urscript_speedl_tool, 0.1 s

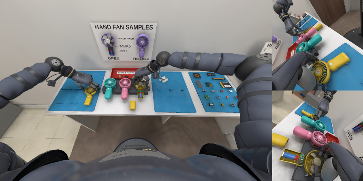R 28 469 383, 0 100 -6, -96 1 27, 18, tips 17 24 107, 17 70 108, 7 43 74, -10 40 66, -21 39 60. L -303 491 351, 0 100 0, -100 0 1, 70, tips 15 -5 125, 24 -90 126, 6 -90 125, -10 -43 56, -22 -42 51. Base. Head -2 55. Camera 521, 0 82 57, 100 0 0

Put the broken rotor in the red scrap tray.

speedl(in_tool([0.000, 0.000, 0.000, 0.00, 0.00, 0.00]), a=5) # right
rq_move(218) # right
set_thumb([-0.001, 0.042, 0.000]) # right
set_index([0.000, -0.050, 0.000]) # right
set_middle([0.000, 0.000, 0.000]) # right
set_ring([0.000, 0.000, 0.000]) # right
set_little([0.000, 0.000, 0.000]) # right
speedl(in_tool([0.000, 0.000, 0.000, 0.00, 0.00, 0.00]), a=5) # left
rq_move(108) # left
set_thumb([0.000, 0.000, 0.000]) # left
set_index([0.000, 0.000, 0.000]) # left
set_middle([0.000, 0.000, 0.000]) # left
set_ring([0.000, 0.000, 0.000]) # left
set_little([0.000, 0.000, 0.000]) # left
set_base([0.000, 0.000, 0.00])
set_head([0.00, 0.00])
